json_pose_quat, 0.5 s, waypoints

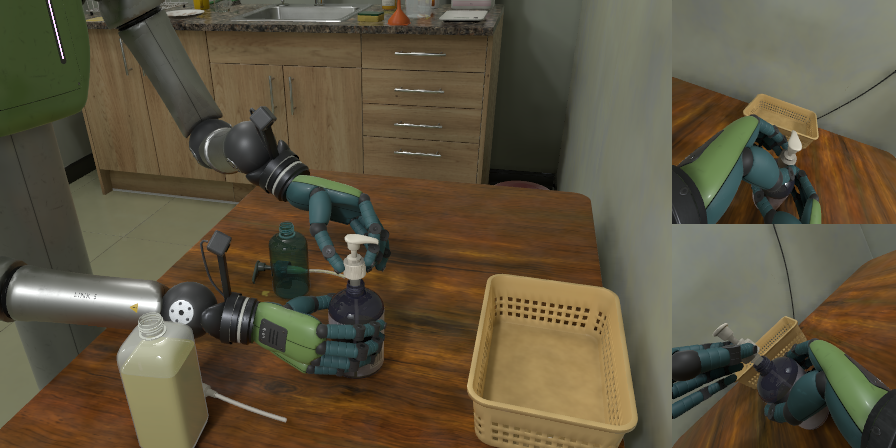R 627 79 828, 42 88 -21, 90 -43 0, 61, tips 17 7 124, 22 82 125, 4 83 125, -12 85 121, -27 82 109. L 619 78 913, 58 -56 -60, -71 -70 -3, 21, tips 15 -29 124, 21 -65 126, 4 -65 125, -13 -85 121, -26 -85 110. Camera 962 -449 1293, -51 73 -46, 83 56 -4
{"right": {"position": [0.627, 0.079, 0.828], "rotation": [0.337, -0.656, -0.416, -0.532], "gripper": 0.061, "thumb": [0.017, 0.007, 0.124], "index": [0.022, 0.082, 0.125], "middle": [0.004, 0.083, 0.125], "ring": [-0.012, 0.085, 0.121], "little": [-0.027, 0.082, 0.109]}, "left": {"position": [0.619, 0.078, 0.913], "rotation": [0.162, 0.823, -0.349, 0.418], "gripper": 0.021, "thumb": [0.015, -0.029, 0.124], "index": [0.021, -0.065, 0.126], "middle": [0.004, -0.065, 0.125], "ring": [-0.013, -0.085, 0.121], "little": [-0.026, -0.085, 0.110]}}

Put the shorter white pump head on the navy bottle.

{"right": {"position": [0.626, 0.078, 0.824], "rotation": [0.338, -0.658, -0.415, -0.530], "gripper": 0.047, "thumb": [0.018, 0.045, 0.117], "index": [0.021, 0.062, 0.122], "middle": [0.004, 0.070, 0.123], "ring": [-0.012, 0.080, 0.121], "little": [-0.027, 0.079, 0.109]}, "left": {"position": [0.619, 0.078, 0.908], "rotation": [0.161, 0.823, -0.349, 0.417], "gripper": 0.006, "thumb": [0.016, -0.051, 0.117], "index": [0.020, -0.049, 0.121], "middle": [0.004, -0.058, 0.123]}}
